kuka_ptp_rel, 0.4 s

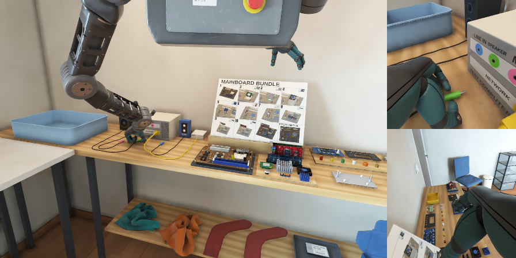R joints -45 143 34 140 -81 101 51, 322 -336 1234, 39 -46 -80, -72 -69 5, 96, tips 15 -12 123, 21 106 124, 4 106 125, -13 107 122. L joints 21 35 -60 74 -9 -56 136, 541 306 817, 37 -20 -91, -45 -89 1, 13, tips 17 -27 107, 18 -67 108, 7 -44 74, -10 -40 66. Torso joints 559. Camera -634 98 1257, 95 -6 -30, -6 -100 2

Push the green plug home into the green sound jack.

L: PTP_REL {A1 0.19, A2 -0.17, A3 -0.08, A4 0.02, A5 0.14, A6 -0.61, A7 -0.48}
L: GRIP(4.5)
L: SET_thumb({thumb_x 0.1, thumb_y -5.0, thumb_z -0.9})
L: SET_index({index_x 0.7, index_y 8.2, index_z -0.4})
